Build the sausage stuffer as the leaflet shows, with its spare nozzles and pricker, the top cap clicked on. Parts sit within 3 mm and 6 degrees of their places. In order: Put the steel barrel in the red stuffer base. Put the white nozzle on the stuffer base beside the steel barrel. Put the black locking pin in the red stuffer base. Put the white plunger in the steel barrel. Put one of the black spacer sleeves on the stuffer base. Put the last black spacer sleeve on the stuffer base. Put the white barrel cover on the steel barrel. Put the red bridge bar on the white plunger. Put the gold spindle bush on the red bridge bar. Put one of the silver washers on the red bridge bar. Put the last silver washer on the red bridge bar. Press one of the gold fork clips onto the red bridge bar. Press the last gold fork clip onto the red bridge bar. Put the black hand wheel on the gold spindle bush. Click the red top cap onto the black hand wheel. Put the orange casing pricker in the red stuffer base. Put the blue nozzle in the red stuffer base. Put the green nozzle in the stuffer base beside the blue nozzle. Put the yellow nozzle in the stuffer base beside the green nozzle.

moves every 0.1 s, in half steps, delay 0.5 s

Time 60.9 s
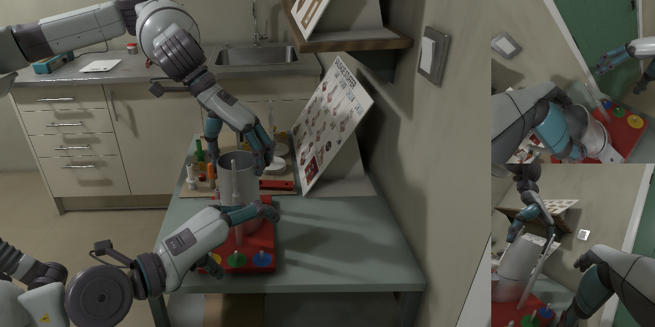C530 R490611370555567549564428527119t521486652i530630654m506630654e347579279 L487597419501600499407501537081t522492653i530390655m506392654e418532536

hold
L500502500
L500508500498500501500
L500512500t500476498i499516500
L500512500
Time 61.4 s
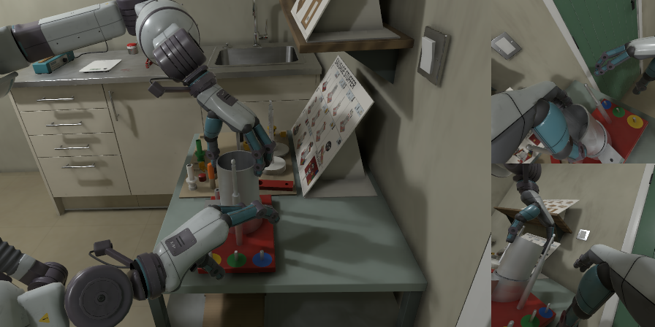C530 R490611370555567549564428527119t521486652i530630654m506630654e347579279 L487597419501600499407501537081t522492653i530390655m506392654e418532536

hold
Lt500477499i498515500m502507500
hold
hold
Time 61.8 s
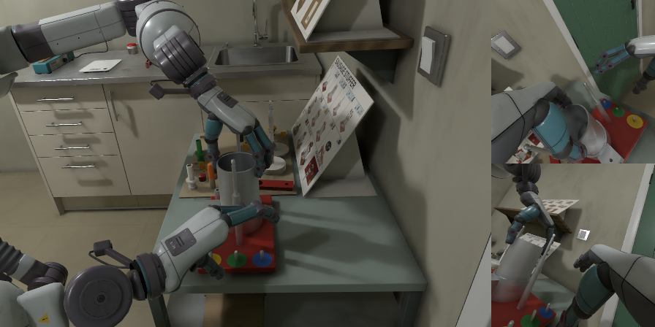C530 R490611370555567549564428526119t521486652i530630654m506630654e347580279 L487599419501600498407501537081t522492653i529390654m506392654e418534536

Lt501475498i499517500m502508499
Lt501473498i499518500m501509499
L498502501t501486500i499509501m501505500
L498504501t500501500i499500500m499500500
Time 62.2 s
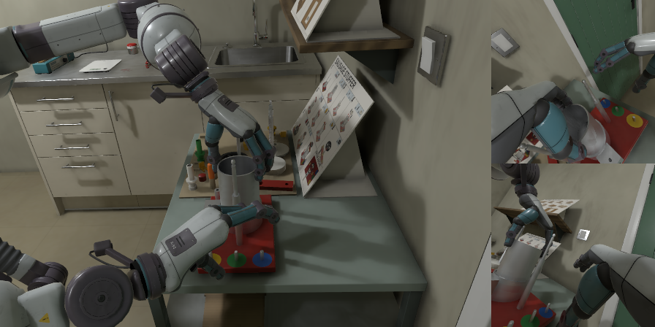C530 R490611370555567549564428526119t521486652i530630654m506630654e347579279 L487601419501600498407501537081t521492653i529389655m506392655e418534536

L498504501i500499500m500499500
hold
L500500500t499500500i500499500m500499500
L500498500t500501500i500499500m500498500
L500484500t500505500i500495500m500494500
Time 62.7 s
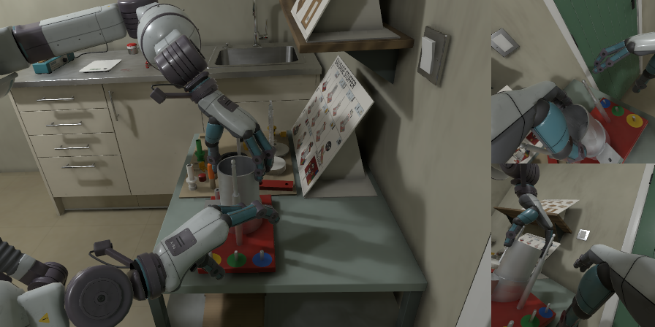C530 R490611370555567549564428526119t521486652i530630654m506630654e347579279 L487601419501600498407502537082t521493654i529389655m506391655e418535536

L501462502t500510500i500492500m500491500e498476499
L501446502t500511500i500490500m500490500e494466500
L500446500t500508500i500493500m500492500e495468497
L500464500i500497500
L502478499i500501500
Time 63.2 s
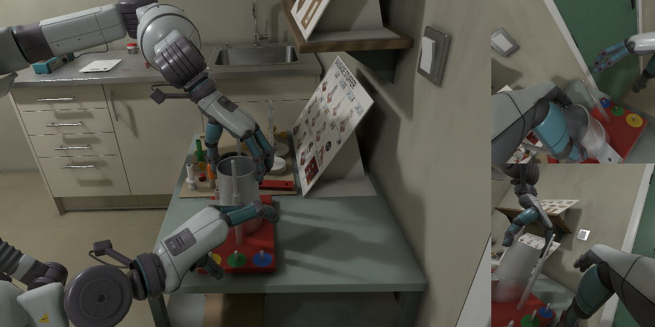C530 R490611370555567549564428526119t521486652i530630654m506630654e347580279 L487600419501600498407501537088t521496653i530386655m506388655e418535536

Li500501500
hold
hold
Lm500501500
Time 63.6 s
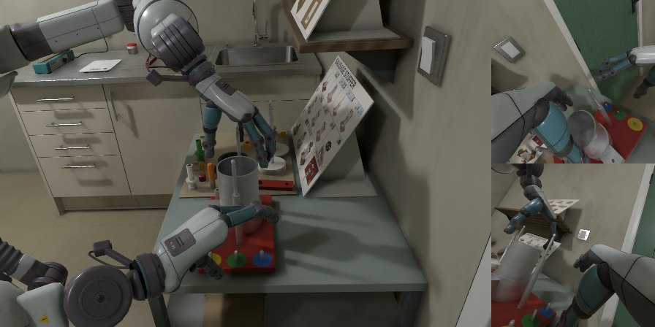C530 R490611370555567549564428526119t521486652i530630654m506630654e347580279 L487590419501600498407502537110t521507653i530376655m506377655e417529536

Lt500502500i498498500m500517498
Lt500504499i495496499m501550480
Lt500505498i493495498m502563452
Lt500505499i494496498m502546445
Lm502520465
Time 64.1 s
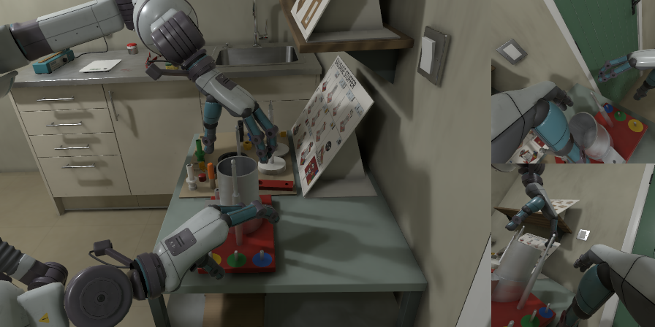C530 R490611370555567549564428526119t521486652i530630654m506630654e347580279 L487589419501600498407501537110t521507653i530377655m506377655e417528536

hold
Lm501501493
Lm500500494
hold
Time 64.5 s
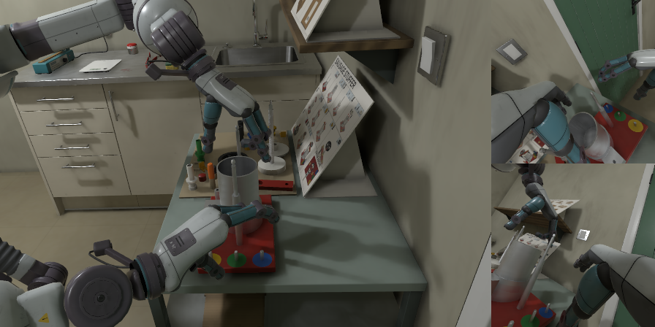C530 R490611370555567549564428526119t521486652i530630654m506630654e347580279 L487589419501600498407501537085t521512652i523372653m507441611e417528536

hold
hold
hold
L500472500500498500500t501496502i500507502
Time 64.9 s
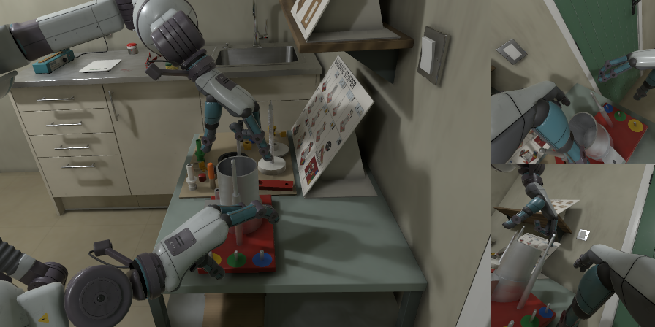C530 R490611370555567549564428526119t521486652i530630654m506630654e347580279 L487589419501600498407501537086t521514651i522371653m509445594e417528536

L499442502496496501500t501493502i500511502
L493408511490490503500t500490501i500513501e485460513
L485398521487484506500t500490500i500512500e478458525
L478408532483478505500t500489500i500511500e474468539
L472434540481476506500t500489500i500510500e472486552
L465466550479476506500t500489500i500511500e466498567
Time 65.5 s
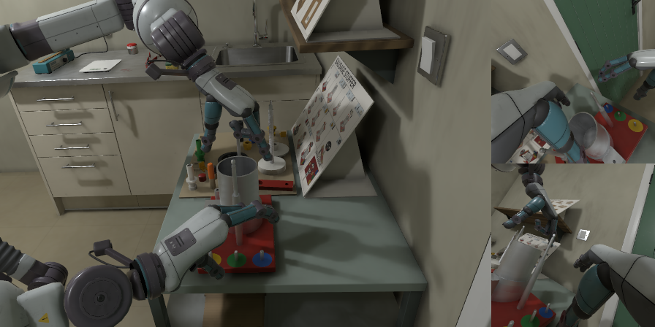C530 R490611370555567549564428526119t521486652i530630654m506630654e347580279 L488586419501600498407501536081t521512652i522374654m508446593e416527536

L458488561478476504500t500489500i500511500e459508579
L445514575476474505500t500489500i500511500e449522595
L434526587476474503500t500490500i500511500
L429542592476474503500t500490500i500505500
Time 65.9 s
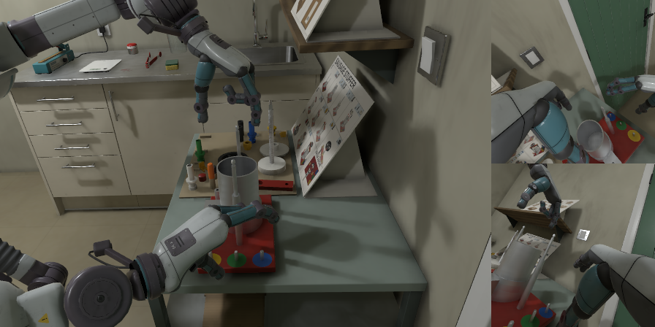C530 R490611370555567549564428526119t521486652i530630654m506630654e347579279 L484568423499599488403502525060t522499653i522390654m508446593e411520544

L429546590475472501500t500490500i500504500
L432554587475472501500t500498500i500504500m500500499e419550597
L437562582477474499500t501489498i502516497m500500497
L443574574477474499500t499500500i500501500m500499500
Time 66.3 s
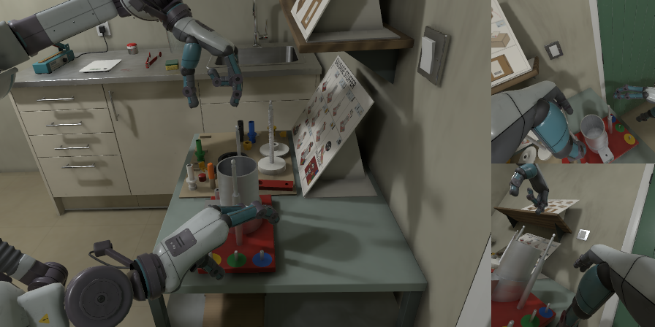C530 R490611370555567549564428526119t521486652i530630654m506630654e347580279 L474566436500596472400502506040t522485653i522404655m508446593e401524563

L449588566479474498500t500498500i500501500m500500501
L460602554480476496500t499502501i499492502e436568552
L470610540482480495500e450562536
L481614520484484496500e474560516
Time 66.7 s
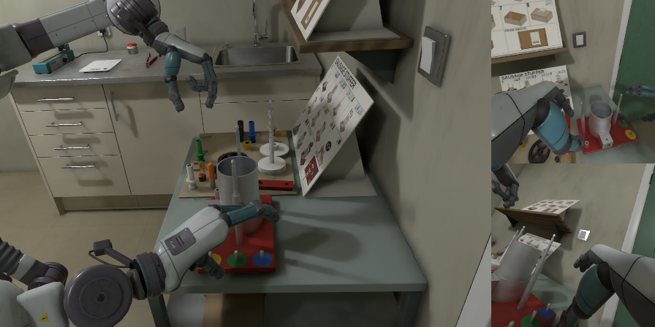C530 R490611370555567549564428527119t521486652i530630654m506630654e347580278 L460576453507589456401501486028t522477653i522410655m508446593e384535583

L490612503489488497500e494562502
L500596492493492498500e512550490
L505568488
L505534490
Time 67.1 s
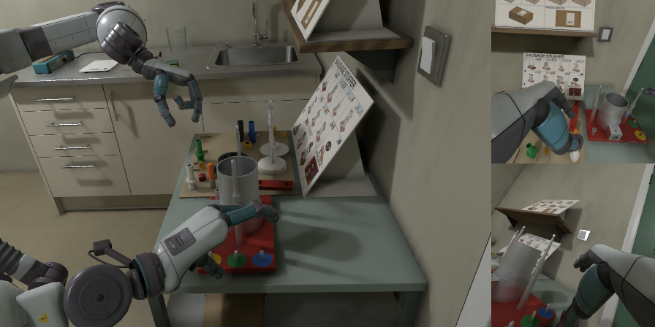C530 R490611370555567549564428527119t521486652i530630654m506630654e347580278 L451594465519581445405501469025t521474653i522412655m508446593e371549595

hold
hold
hold
hold
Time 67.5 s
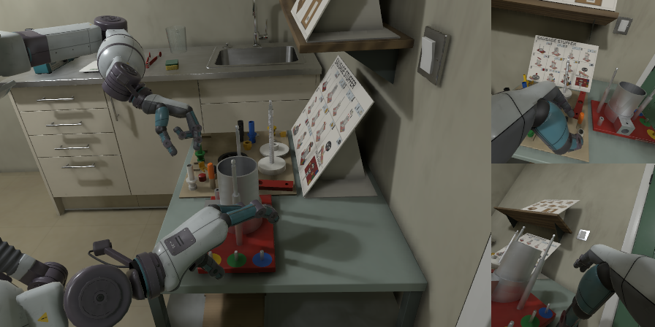C530 R490611370555567549564428527119t521486652i530630654m506630654e347580279 L450614466525576440408500462026t521474654i522410655m508446593e372559594

hold
L500512492501500502500t500494500i500505500
L502522485502498501500t500491500i501509500
L504530484t500488500i501512500
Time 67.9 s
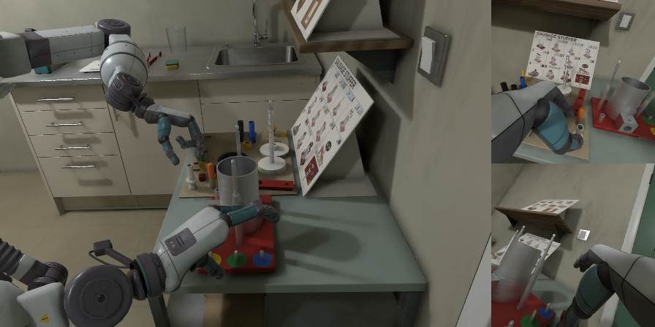C530 R490611370555567549564428526119t521486652i530630654m506630654e347580279 L450617465525576441408500462026t521474654i522410655m508446593e372560593

L505530488t500488500i501512500
L503530491t500489500
L504524493t500496500i501507500
L501516496t500496500i501505500
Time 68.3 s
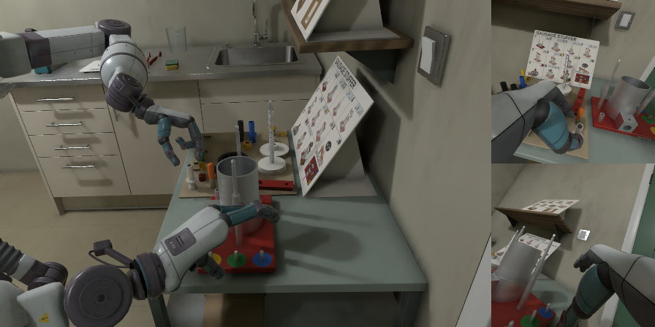C530 R490611370555567549564428527119t521486652i530630654m506630654e347580279 L450619464525577441408500461019t521470654i522414655m509446593e374561592

Lt500495498i501508498m500500499
Lt501488496i502512496m500501496
Lt501491497i501508497
Lt500496499i500503499m500500496
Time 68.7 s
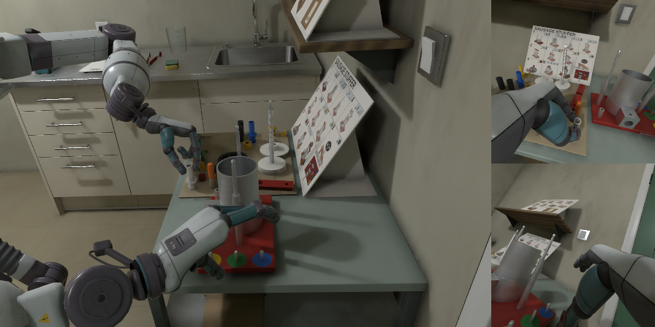C530 R490611370555567549564428527119t521486652i530630654m506630654e347580279 L451625462525577442408500461002t521458654i524425656m508446593e377565590

Lt500497499m500500496
Lt499505501i499495501m500499504
Lt500503501
Li499496501
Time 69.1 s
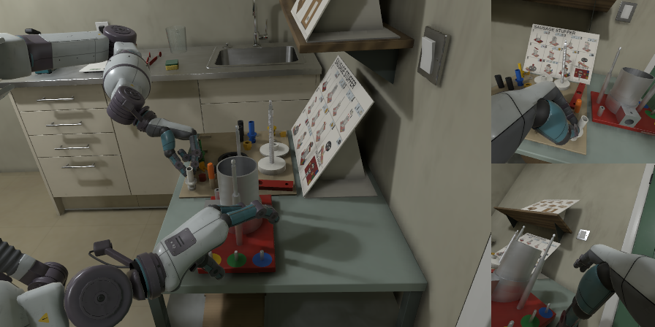C530 R490611370555567549564428526119t521486652i530630654m506630654e347580279 L451625461525577442408500461000t522451652i525434653m509446590e377566590

Lt500501501
hold
hold
hold
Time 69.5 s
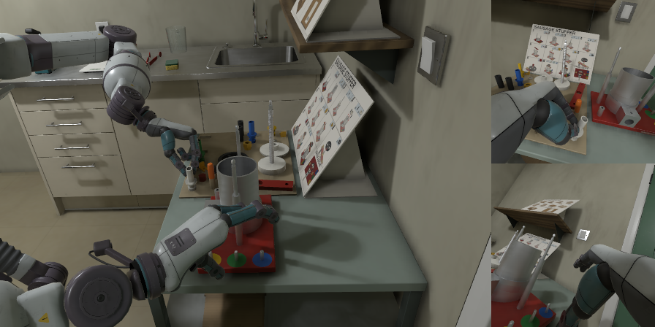C530 R490611370555567549564428526119t521486652i530630654m506630654e347580279 L451625461525577442408500461000t521453652i525431654m509446591e377566590

hold
hold
hold
hold
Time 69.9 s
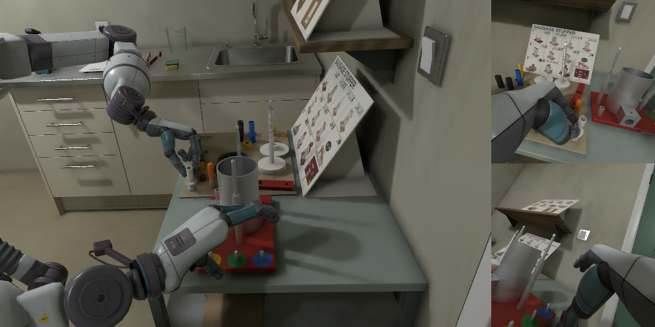C530 R490611370555567549564428526119t521486652i530630654m506630654e347580279 L451625461525577442408500461000t521455653i524429655m508445593e377566590

Lt500504500i499496500
Lt500507500i499493500
Lt500510500i499490500
Lt500511500i498489500
Lt500512500i498489500
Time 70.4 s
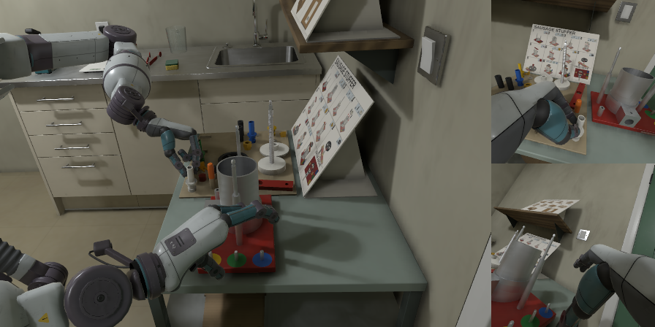C530 R490611370555567549564428526119t521486652i530630654m506630654e347580279 L451625461525577442408500461000t521455653i524429655m508445593e377566590

Lt501510500i499491500
Lt500506500
Lt500503500
hold
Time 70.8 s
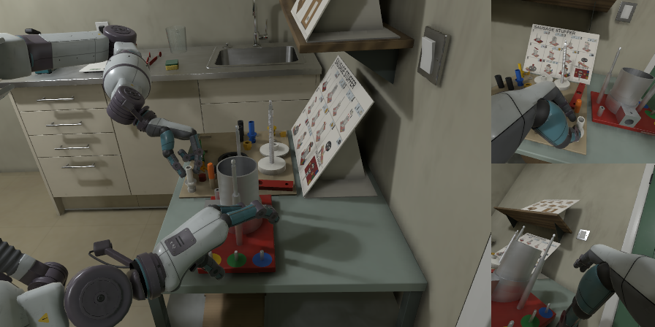C530 R490611370555567549564428526119t521486652i530630654m506630654e347580279 L451625461525577442408500461011t521464653i523419655m509445593e377566590

hold
hold
L502498499
L499490502e499486502
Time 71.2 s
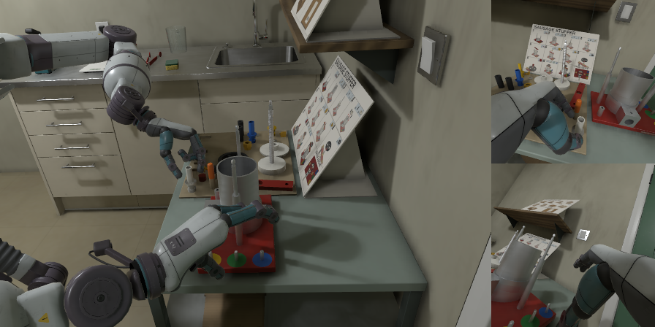C530 R490611370555567549564428526119t521486652i530630654m506630654e347580279 L451625461525577442408500461025t521474653i522411655m509445593e377566590

L497474509
L493458517
L490450522
L492454521
L496470514
L501490504
L503508497
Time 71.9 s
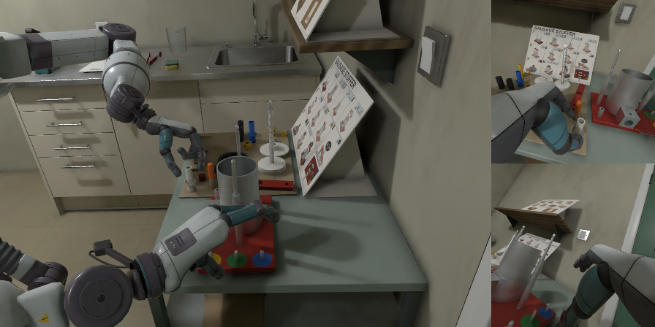C530 R490611370555567549564428526119t521486652i530630654m506630654e347579279 L451622462525577442408500461025t521474653i522411655m509445593e375562591

L503516495
hold
L499504498
hold
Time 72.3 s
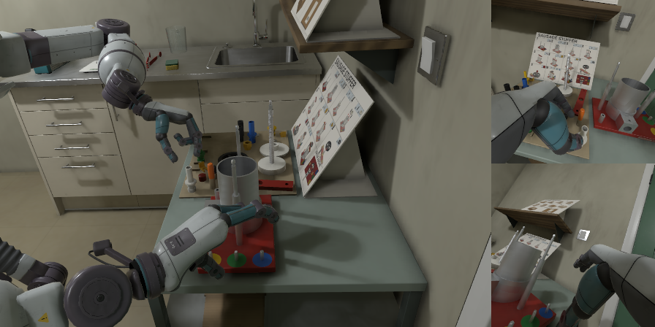C530 R490611370555567549564428526119t521486652i530630654m506630654e347579279 L449614466525577442408500461025t521474653i522411655m509445593e372560594

hold
hold
L500488492499502502500e507486496
L497478484499504502500
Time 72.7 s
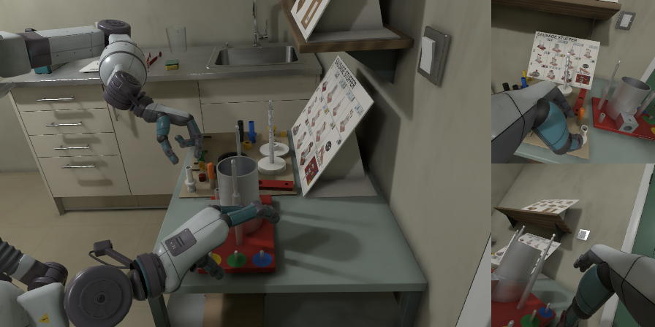C530 R490611370555567549564428526119t521486652i530630654m506630654e347579279 L450616465525577442408500461025t521474653i522411655m509445593e373561593

L499490482
L502514485
L504518493
hold
hold
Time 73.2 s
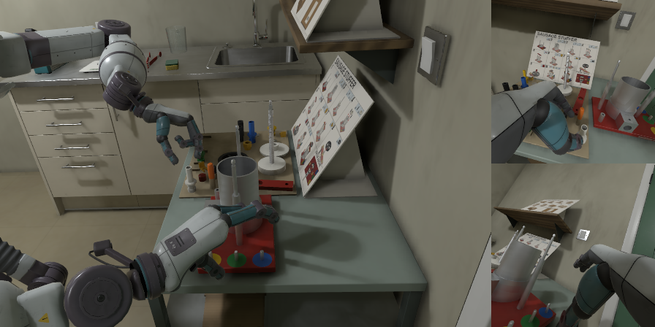C530 R490611370555567549564428527119t521486652i530630654m506630654e347580279 L449615464524577441408499462025t521474653i522411655m509445593e374559593

L498500501
hold
hold
L503526491499500498500t500497500i500502500
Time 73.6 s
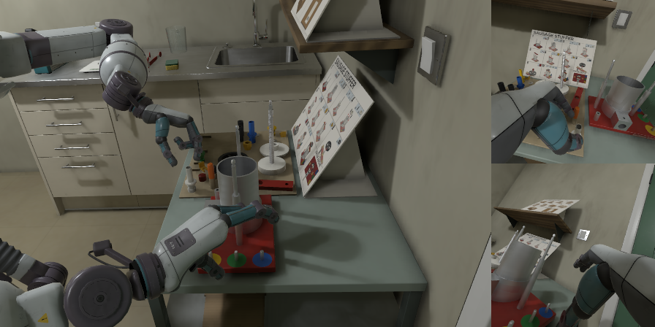C530 R490611370555567549564428526119t521486652i530630654m506630654e347580279 L450616462523577441407499462025t521474653i522411655m509445593e376560591

L507550481501502498500t500494500i500505500e520526484
L507552481t500491500i501508500e521526481
L507534489t500489500i501510500e514512490
L501516496t500489500i501511500e505506496
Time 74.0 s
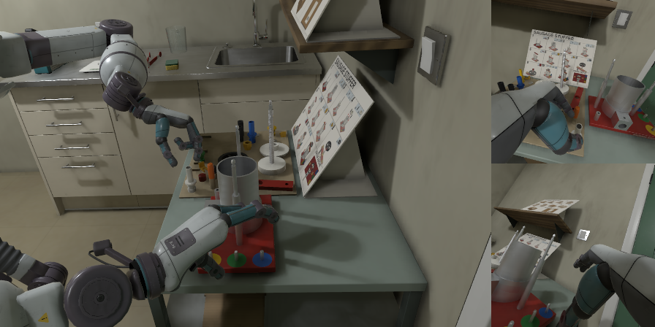C530 R490611370555567549564428526119t521486652i530630654m506630654e347580279 L449616462523577441407499462025t521474653i522411655m509445593e375560591

Lt500490500i501511500
Lt500498499i500503499
Lt501492497i502509497m500500497
Lt502485494i503515494m500501496
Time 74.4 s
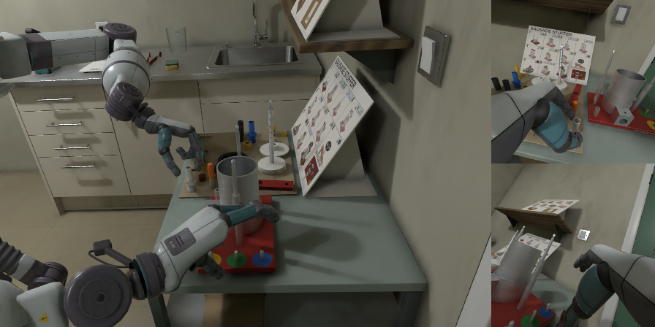C530 R490611370555567549564428526119t521486652i530630654m506630654e347580279 L451624459524577441407500463016t521467653i523416655m509445593e379565588

Lt502481494i503518494
Lm500500496
Lt502484495m500500496
Lm500500496
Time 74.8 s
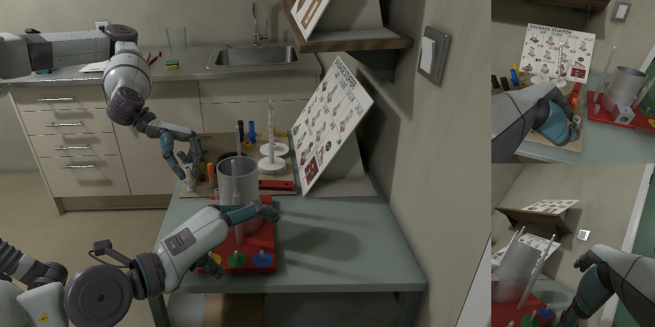C530 R490611370555567549564428527119t521486652i530630654m506630654e347580279 L451625458524577441407500463004t521459653i524425655m509445593e379565588

Lm500500496
Lt502489497i502511497m500500496
Lt502494498i501506498m500500496
L500496500t502494499m500500496
